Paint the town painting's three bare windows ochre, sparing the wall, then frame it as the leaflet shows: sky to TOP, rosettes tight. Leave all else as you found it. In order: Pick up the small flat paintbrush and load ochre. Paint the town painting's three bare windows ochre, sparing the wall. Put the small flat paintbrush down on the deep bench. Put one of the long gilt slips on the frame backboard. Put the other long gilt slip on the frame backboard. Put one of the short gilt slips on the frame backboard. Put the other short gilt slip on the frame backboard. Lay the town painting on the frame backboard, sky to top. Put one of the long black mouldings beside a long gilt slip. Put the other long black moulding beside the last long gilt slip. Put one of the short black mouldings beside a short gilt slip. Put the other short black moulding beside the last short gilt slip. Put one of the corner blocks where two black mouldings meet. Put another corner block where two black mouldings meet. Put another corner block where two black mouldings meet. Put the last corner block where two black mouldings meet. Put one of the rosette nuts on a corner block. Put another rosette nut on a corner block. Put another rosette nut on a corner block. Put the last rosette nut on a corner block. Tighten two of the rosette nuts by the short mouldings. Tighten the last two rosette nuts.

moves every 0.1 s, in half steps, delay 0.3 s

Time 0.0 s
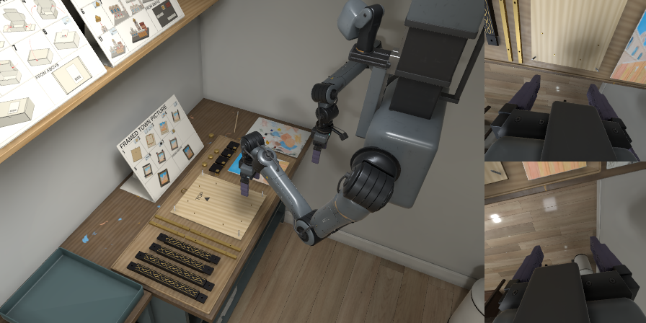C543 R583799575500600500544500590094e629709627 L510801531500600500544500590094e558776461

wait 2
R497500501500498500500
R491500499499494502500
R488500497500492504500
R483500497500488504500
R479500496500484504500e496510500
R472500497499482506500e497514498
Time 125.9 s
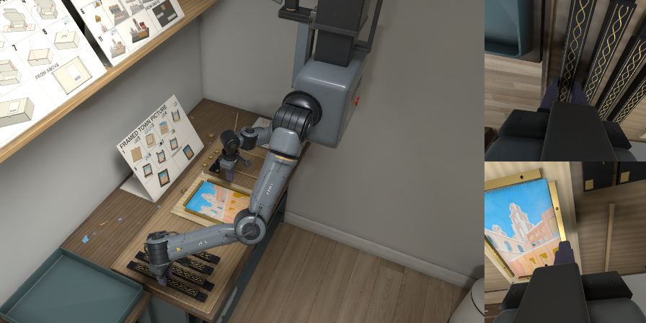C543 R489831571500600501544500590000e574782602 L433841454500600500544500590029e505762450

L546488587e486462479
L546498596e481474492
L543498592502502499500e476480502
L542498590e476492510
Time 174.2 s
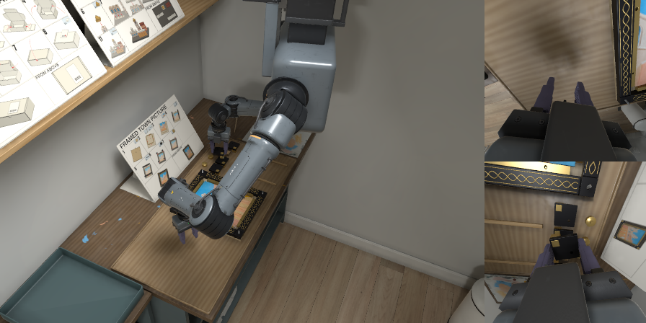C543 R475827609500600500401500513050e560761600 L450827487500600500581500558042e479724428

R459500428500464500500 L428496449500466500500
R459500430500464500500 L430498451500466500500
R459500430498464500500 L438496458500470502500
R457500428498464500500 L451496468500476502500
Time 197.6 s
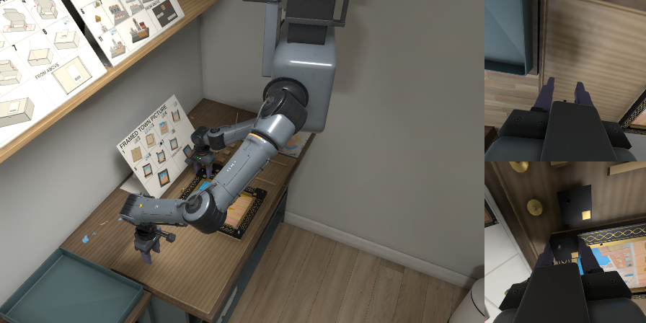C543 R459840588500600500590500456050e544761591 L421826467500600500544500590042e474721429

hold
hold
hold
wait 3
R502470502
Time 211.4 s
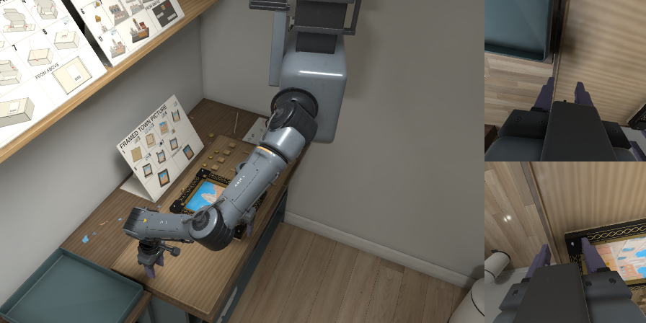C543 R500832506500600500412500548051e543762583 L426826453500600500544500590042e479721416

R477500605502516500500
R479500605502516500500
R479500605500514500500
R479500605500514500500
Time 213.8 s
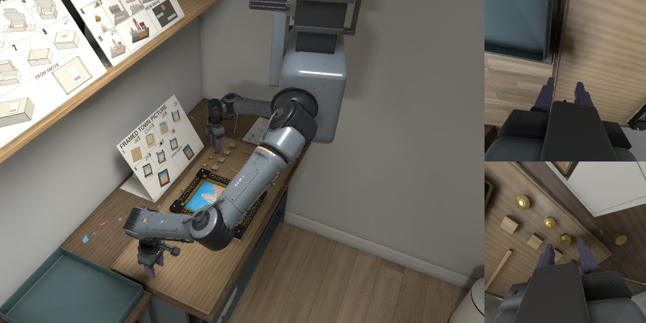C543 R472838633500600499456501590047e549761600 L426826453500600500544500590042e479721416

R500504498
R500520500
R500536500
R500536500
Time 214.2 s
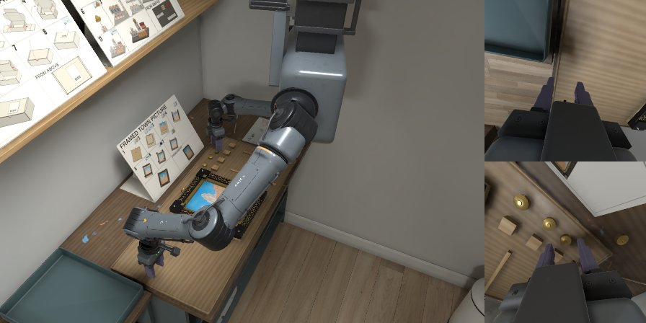C543 R472838633500600500457500590047e550761601 L426826453500600500544500590042e479721416

R500530500
R500516500
hold
R500500500
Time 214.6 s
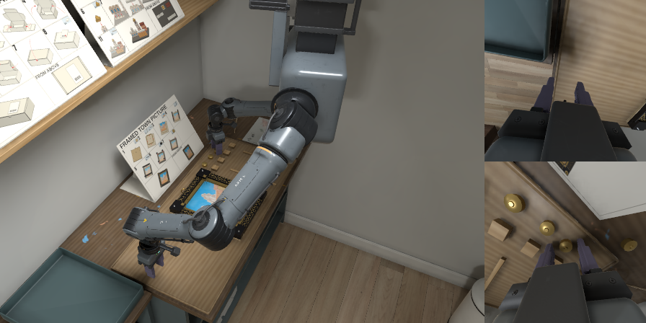C543 R472845633500600500457500590047e550760605 L426826453500600500544500590042e479721416

R500500500500500500460
R500500500500498500460
R500500500500500500460
R500500500500500500500
hold
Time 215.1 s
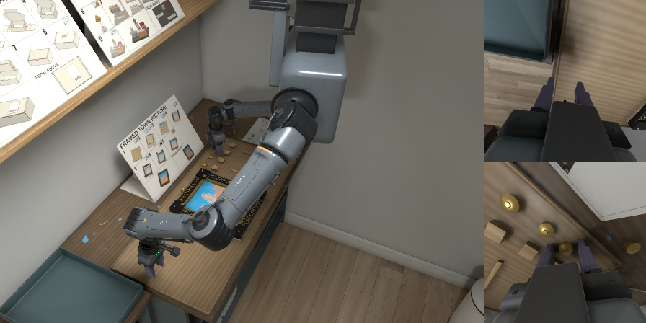C543 R472847633500600500456500590047e549760606 L426826453500600500544500590042e479721416

R500500500500500500460
hold
hold
hold
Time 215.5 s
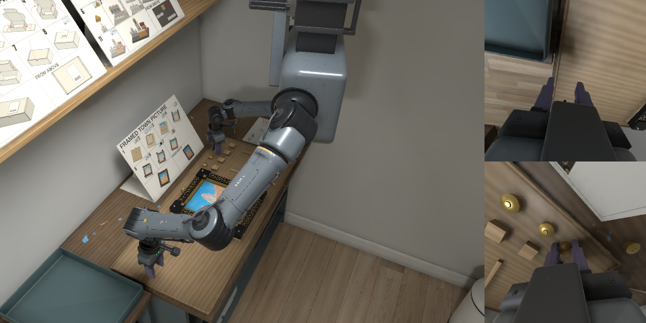C543 R472846633500600500456500590025e549760606 L426826453500600500544500590042e479721416

hold
R498470500
R498440496
R503428476500494500500
R510432450500488498500
R518458421500482498500
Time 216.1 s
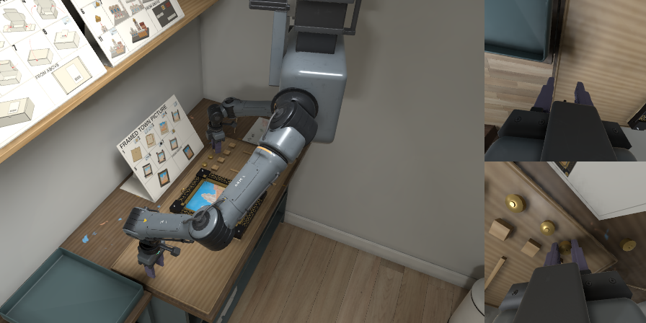C543 R472842633499600500457500590025e550761605 L426826453500600500544500590042e479721416

R520486401500476500500
R523500395500474500500
R521500395498472500500
R519500393498472500500
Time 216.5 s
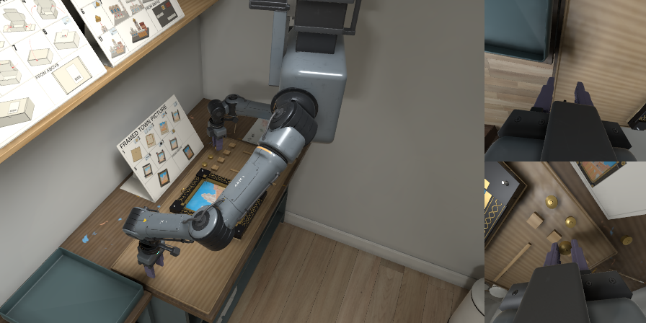C543 R475830620500600500447500585025e553762593 L426826453500600500544500590042e479721416

R519500391500474500500
R521500395500474500500
R521500395498474500500
R521500393498474500500
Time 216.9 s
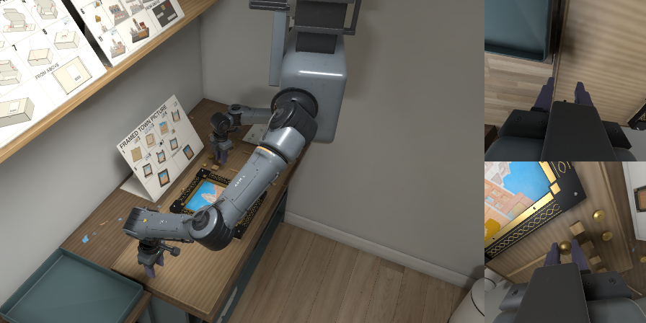C543 R480830593500600501429499570025e565761592 L426826453500600500544500590042e479721416

R521502395498474500500
R519500397500474500500
R519500395500474500500
R521500395498474498500
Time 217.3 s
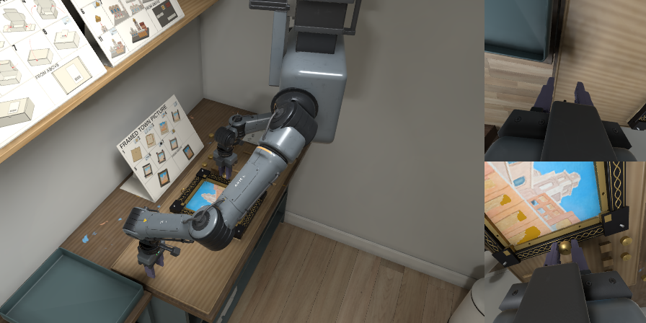C543 R485830569500600500416500554025e566760597 L426826453500600500544500590042e479721416

R521500393498474498500
R519500393500474500500
R519500395500474500500
R521498397498476500500
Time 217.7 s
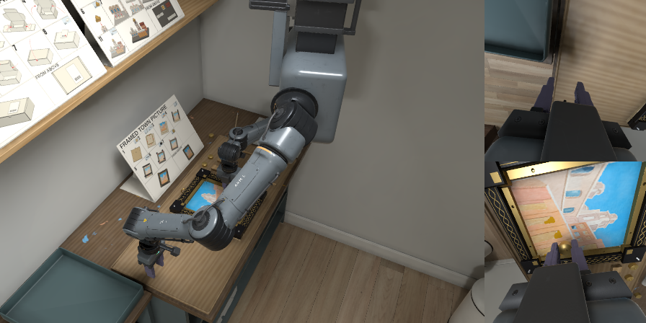C543 R490830546500600500407500536025e559761597 L426826453500600500544500590042e479721416

R523498395498474500500
R521500395500474500500
R519502399500476500500
R513514423498482500500
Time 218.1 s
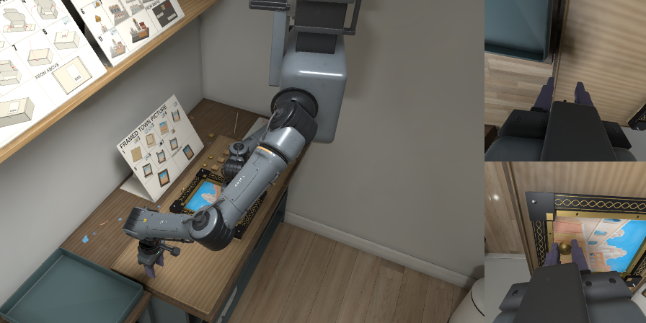C543 R495830522500600500401500517025e548762591 L426826453500600500544500590042e479721416

R510526454498488500500
R505518482
R500506496
R500500500
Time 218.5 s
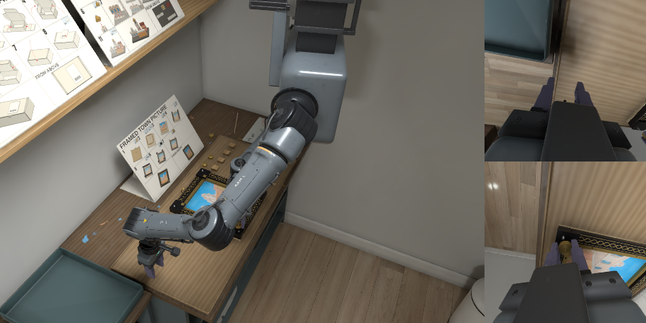C543 R498834505500600500400500503025e539761581 L426826453500600500544500590042e479721416

hold
R500500500
hold
R500502500
R500504502
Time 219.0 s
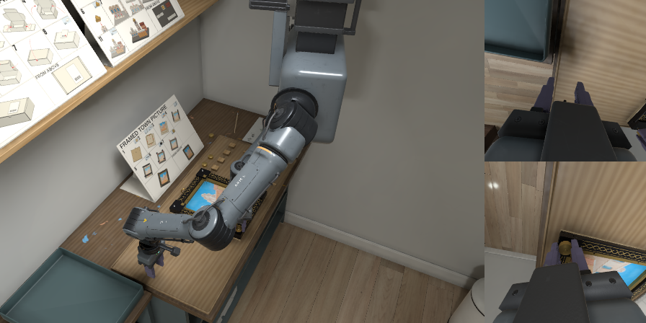C543 R499834505500600500400500502025e538761581 L426826453500600500544500590042e479721416

R500506502
R500508502
R500506500
R500504500
R500506500
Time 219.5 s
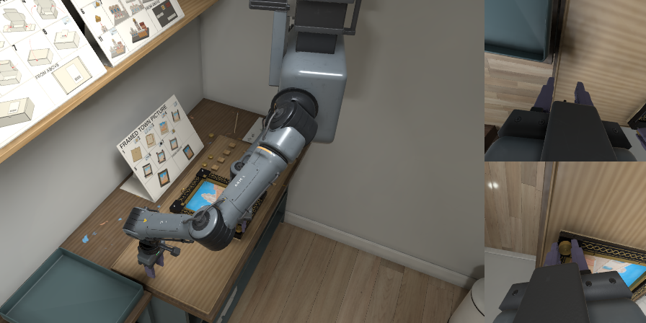C543 R499835505500600500400500502025e538761581 L426826453500600500544500590042e479721416

R500506500
R500504502
hold
hold
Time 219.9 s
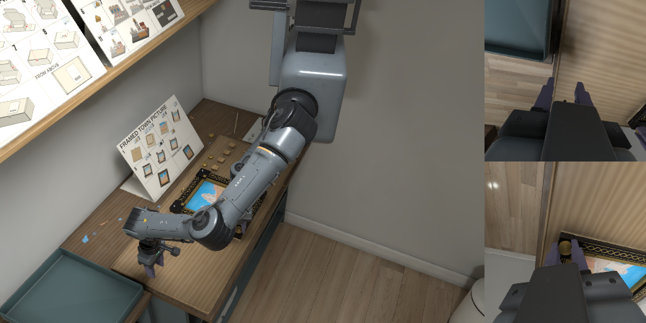C543 R499836505500600500400500502025e537761581 L426826453500600500544500590042e479721416

R500502502500500500513
hold
hold
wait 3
R498500498
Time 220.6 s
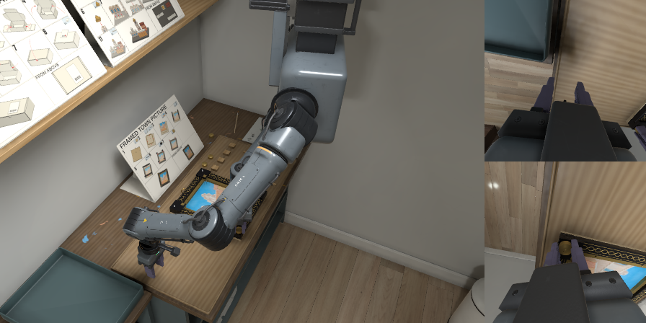C543 R499837505500600500400500502032e537761582 L426826453500600500544500590042e479721416

hold
hold
hold
R500472502
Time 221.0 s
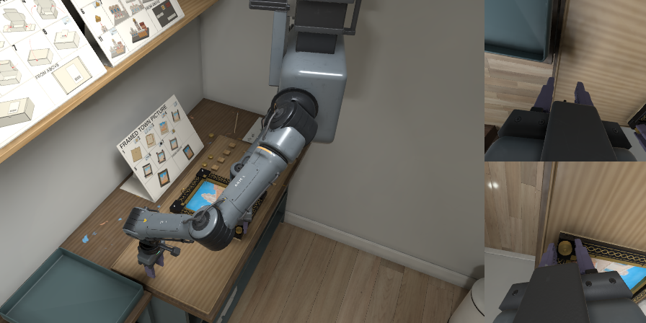C543 R498837505500600500400500502038e537761581 L426826453500600500544500590042e479721416

R498446510500502500508
R492458538500514500500
R483480565502528500500
R478494583502534500500
R476498589500538500500
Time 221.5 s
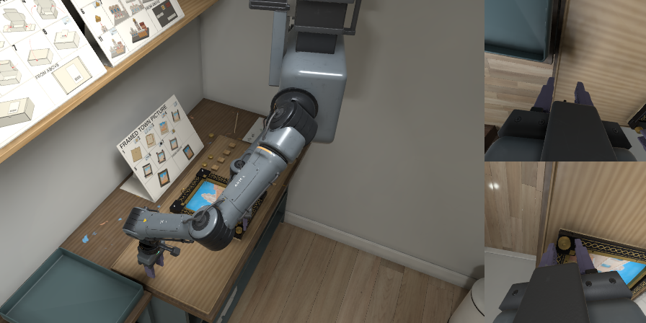C543 R498831506500600499400500503038e540761582 L426826453500600500544500590042e479721416

R476500591500538500500
R476502591500538500500
R476502591500538500500
R476500591502536500500
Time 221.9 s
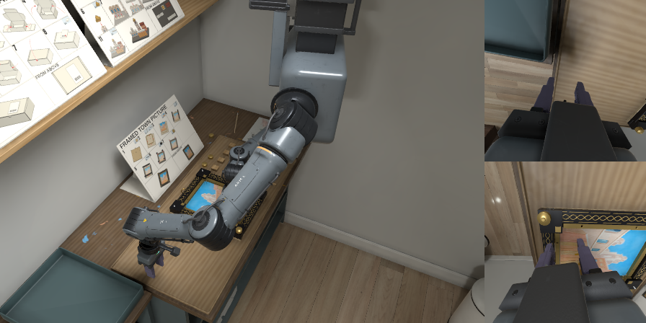C543 R493828522500600500404500527046e549762590 L426826453500600500544500590042e479721416

R476500591502536500500
R476500591500538500500
R476500589500538500500
R476500589502536500500
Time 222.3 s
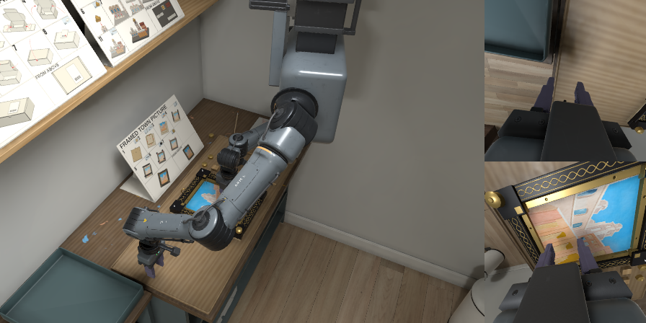C543 R487828545500600500418500557046e560761595 L426826453500600500544500590042e479721416

R476500591502536500500
R474500591500538500500
R476500589500538500500
R476500589502538500500
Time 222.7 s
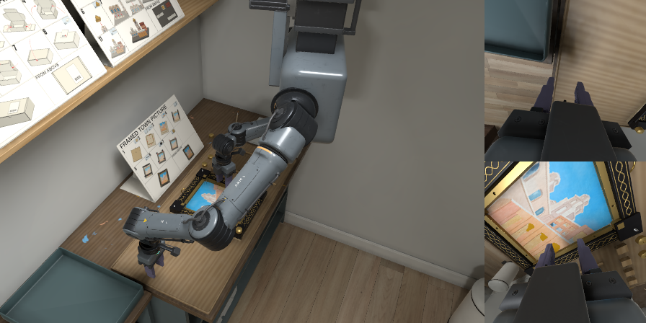C543 R482828566500600500437500578046e565761593 L426826453500600500544500590042e479721416

R476500591502538500500
R474500591502536500500
R474498591500536500500
R474498591500538500500
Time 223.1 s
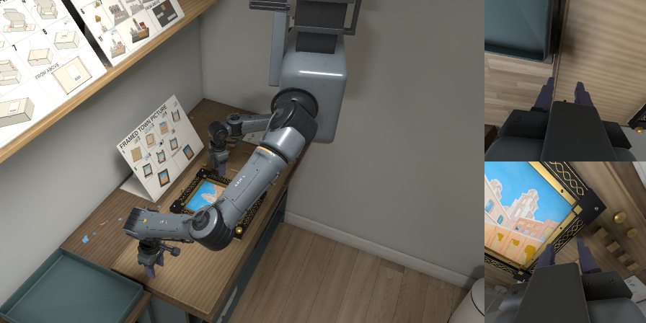C543 R477829583500600500460501591046e564761589 L426826453500600500544500590042e479721416

R476500589502538500500
R478502589502536500500
R478510581502532500500
R481522567502528500500
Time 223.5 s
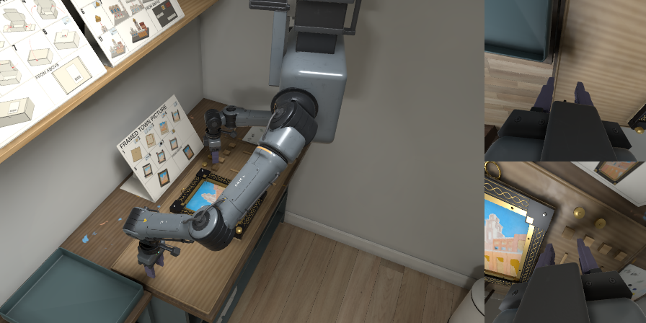C543 R471828604500600499487501599046e557762587 L426826453500600500544500590042e479721416

R490540540502516500500e481498533
R497552514e493498532
R502536502500500502500e499498518
hold
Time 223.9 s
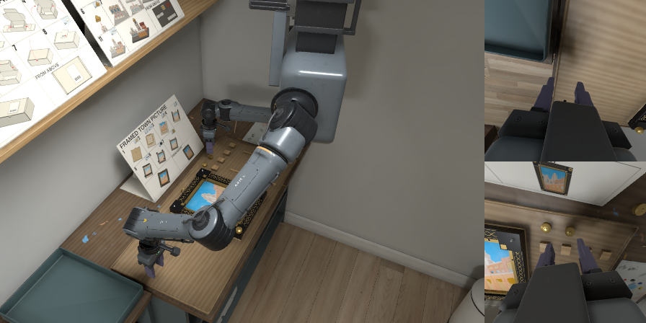C543 R466831621501600500513500599046e549762591 L426826453500600500544500590042e479721416

hold
hold
R498520498
R498538498
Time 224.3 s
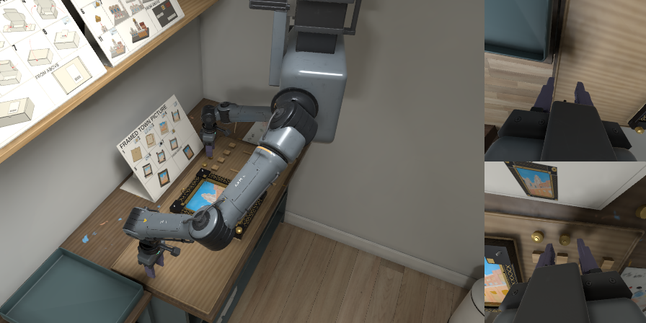C543 R466838623500600500515500599046e548762595 L426826453500600500544500590042e479721416

R498538500
R498530500
R500516500
hold
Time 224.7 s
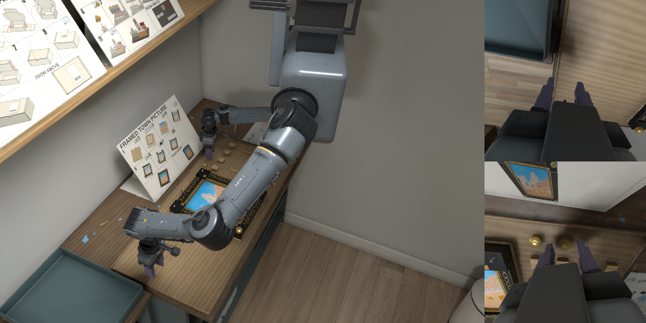C543 R465844623500600500515500599046e547761597 L426826453500600500544500590042e479721416

hold
R500500500500500500460
R500500500500500500460
R500500500500500500460
hold
R500500500500500500470
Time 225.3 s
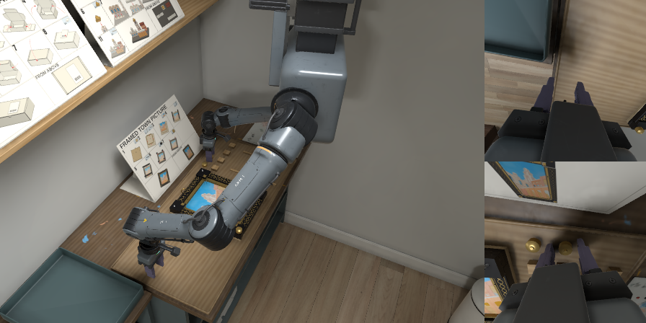C543 R465847623500600500515500599046e546761598 L426826453500600500544500590042e479721416

hold
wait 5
R500472500
R500440498
R509420488
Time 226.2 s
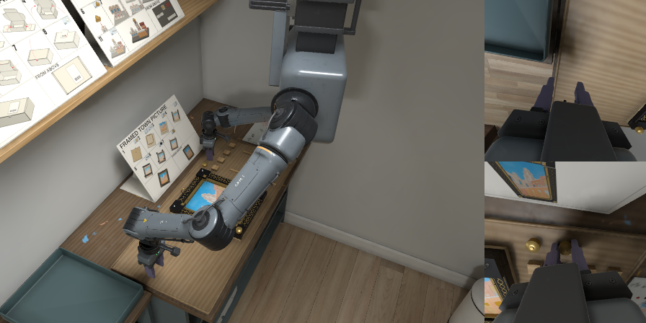C543 R465847623500600500515500599025e546761598 L426826453500600500544500590042e479721416

R521418477
R544446454
R563480431
R572498419
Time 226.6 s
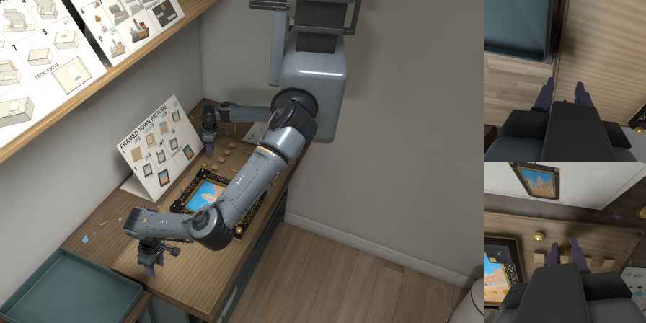C543 R466835622499600500515500599025e549762593 L426826453500600500544500590042e479721416

R572500421
R570500421
R570500421
R572500421
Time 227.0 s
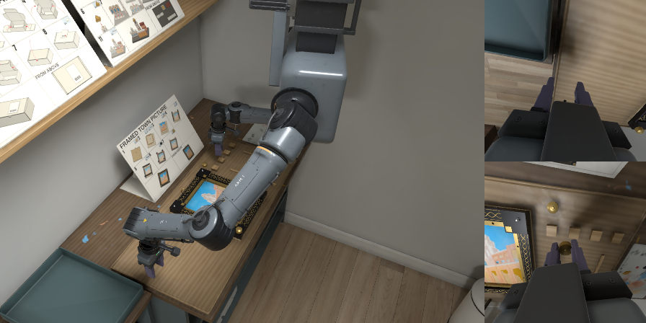C543 R478828609500600500515500599025e564761585 L426826453500600500544500590042e479721416

R570500423
R570502423
R570502421
R570500419
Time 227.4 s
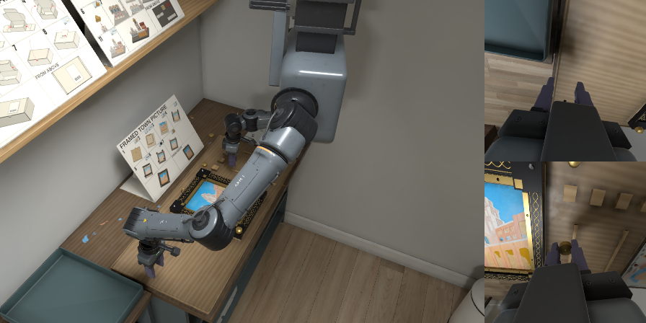C543 R494828591500600500515500599025e582756588 L426826453500600500544500590042e479721416

R570500419
R568500421
R565504427
R546526450
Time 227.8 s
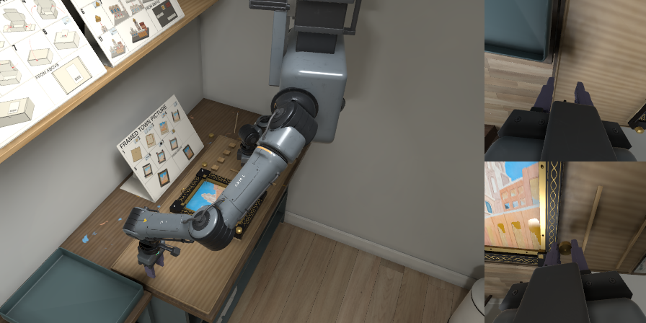C543 R510828574500600500515500599025e592749605 L426826453500600500544500590042e479721416

R519542477
R504530490
hold
hold
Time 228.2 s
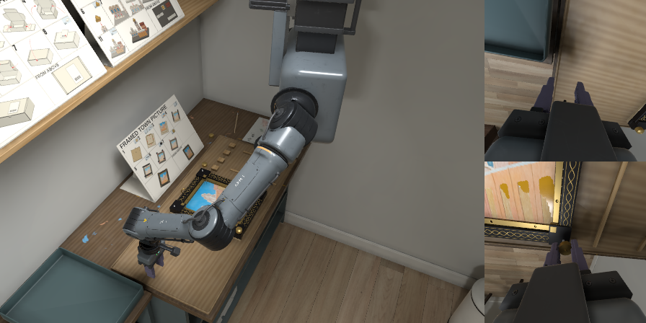C543 R524832559500600500515500599025e582748622 L426826453500600500544500590042e479721416

hold
hold
hold
R498500500
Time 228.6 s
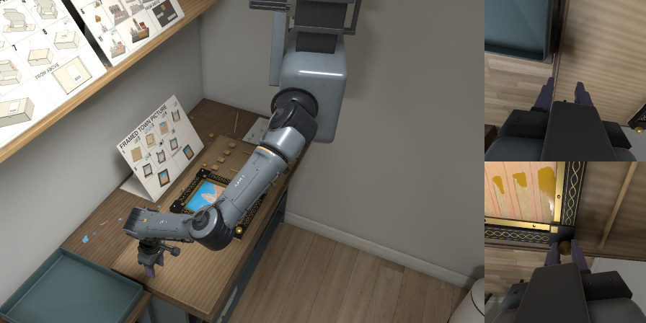C543 R525834558500600500515500599025e582748621 L426826453500600500544500590042e479721416

hold
R498500500
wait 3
R500504502
R500506502
R500506502
R500506502
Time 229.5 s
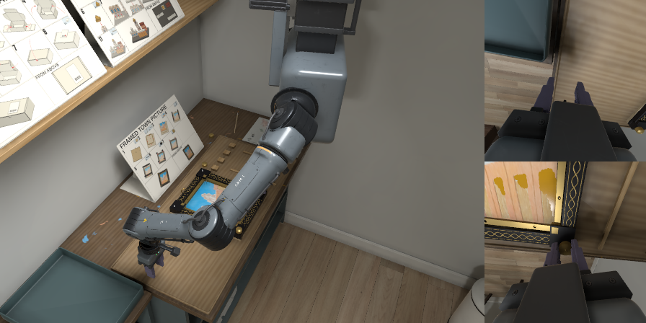C543 R524834558500600500515500599025e582749621 L426826453500600500544500590042e479721416

R500506500500502500500
R500506500
R500506500
R500504500
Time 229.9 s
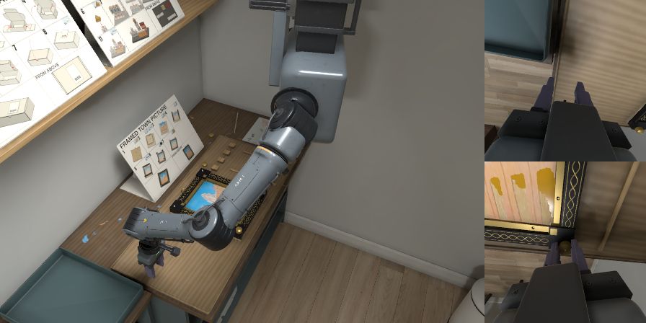C543 R524836558500600500515500599025e583749620 L426826453500600500544500590042e479721416

R500502500
hold
hold
R500502500500500500513
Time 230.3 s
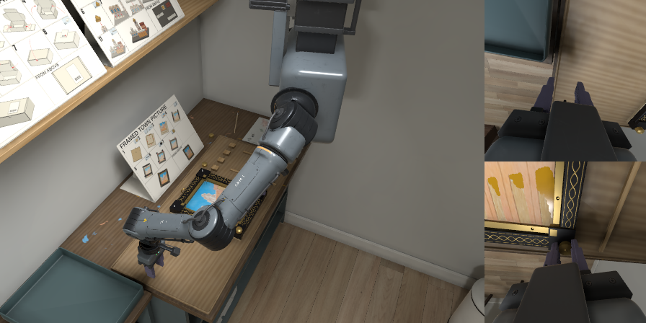C543 R525837558500600500516500599025e582749620 L426826453500600500544500590042e479721416

hold
hold
hold
hold
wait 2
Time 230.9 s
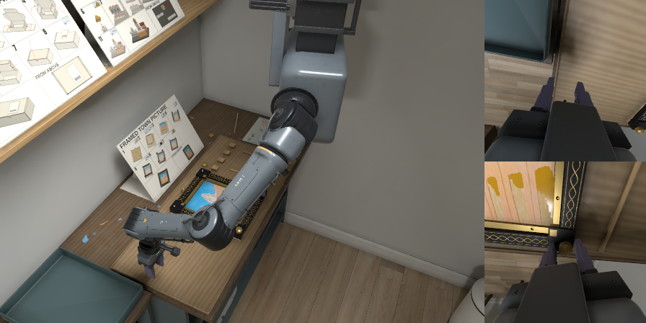C543 R524837558500600500516500599038e582749620 L426826453500600500544500590042e479721416

hold
R498470504
R491444514500500500508
R474458545
R455482576
R448494592
R448498598
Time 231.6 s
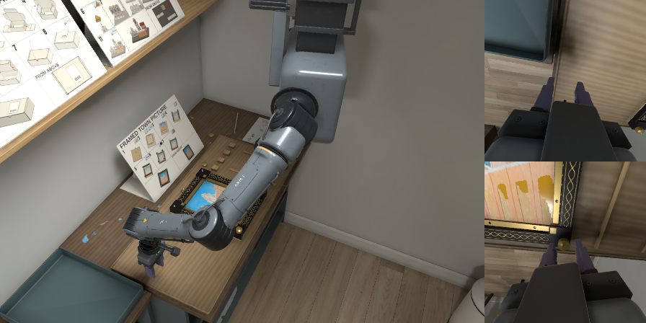C543 R523830561500600500515500599038e584748621 L426826453500600500544500590042e479721416

R447500600502500500500
R448502598
R444500598
R444500596
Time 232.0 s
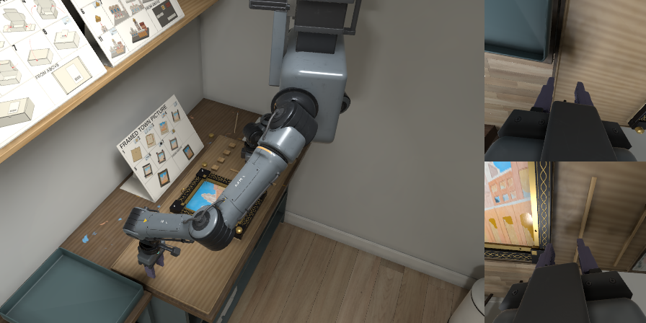C543 R511828581500600499516501599046e596747601 L426826453500600500544500590042e479721416

R446500596
R446498596
R444498596
R444500596
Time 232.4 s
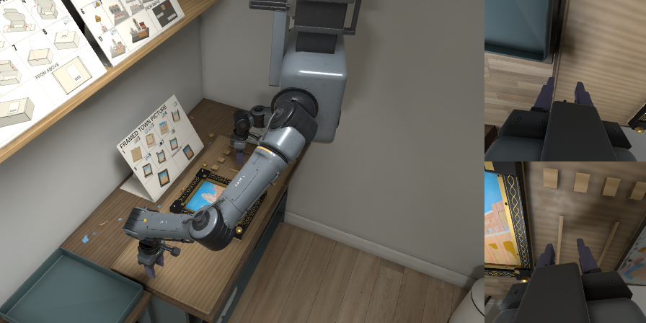C543 R500829603500600500516500599046e586754582 L426826453500600500544500590042e479721416

R446498596
R448498596
R448498596
R448498596
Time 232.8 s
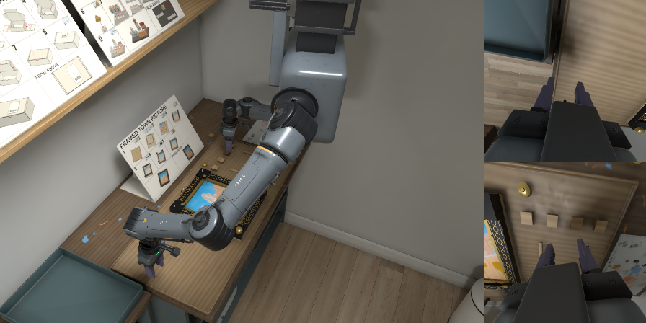C543 R487829624500600500515500599046e566760581 L426826453500600500544500590042e479721416

R448500596
R448502594
R450514588
R456530578
